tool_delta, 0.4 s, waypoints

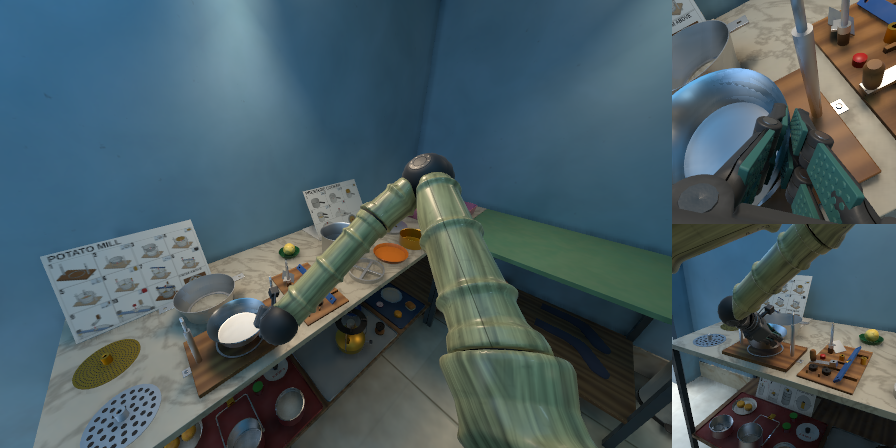R -223 579 509, -40 64 66, 88 47 9, 6. Camera 673, 0 44 90, 100 0 0

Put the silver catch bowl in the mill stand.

R490503511497499497494
